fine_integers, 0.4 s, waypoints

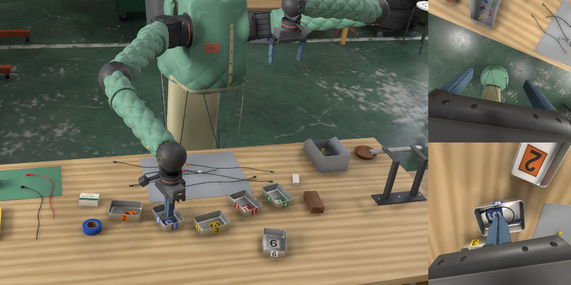R 1009 -532 37, 0 0 -100, -98 -18 0, 2. L 630 44 343, 0 0 -100, 0 -100 0, 110. Camera 2277 -999 1123, -77 37 -52, 38 92 8
100863,-53240,3691,24063,-20135,-2,177,63020,4445,34315,-31391,0,28,11000

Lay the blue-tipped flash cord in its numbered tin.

100831,-53229,1778,20579,-23698,-24,405,63036,4414,34369,-31405,0,14,11000
